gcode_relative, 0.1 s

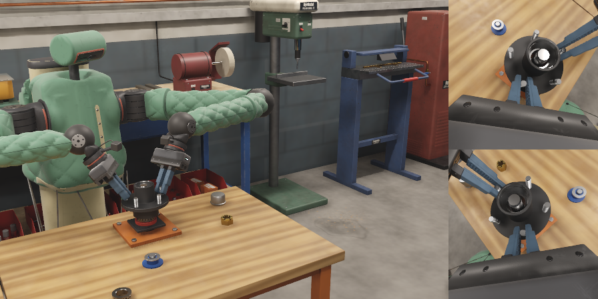R 722 -108 941, 34 47 -82, 81 -58 1, 11. L 752 -6 941, 24 -53 -81, -92 -40 -1, 11. Base. Camera 2041 -669 1515, -78 55 -30, 58 82 -2

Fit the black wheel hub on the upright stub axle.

T1 G91 G1 X0.2 Y-0.3 Z-5.5 A0.0 B0.0 C0.0 S0.0
T2 G91 G1 X-0.1 Y0.5 Z-6.3 A0.0 B0.0 C0.0 S0.2
